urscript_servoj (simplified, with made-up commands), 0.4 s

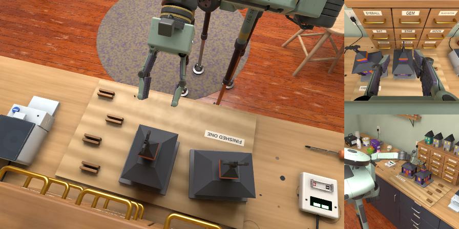R joints -77 110 55 122 105 85 -67, 733 98 293, 79 21 -57, 26 -97 0, 58. Torso joints 613. Base. Camera 920 242 713, -35 -21 -91, -51 86 -1
servoj([-1.3436, 1.9215, 0.9593, 2.1308, 1.8248, 1.4809, -1.1616])
rq_move(132)
set_torso([0.613])
set_base([0.000, 0.000, 0.0000])

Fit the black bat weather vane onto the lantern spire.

servoj([-1.4107, 1.9060, 0.8842, 2.2451, 1.7752, 1.5236, -1.2021])
rq_move(19)
set_base([0.000, 0.000, 0.0002])
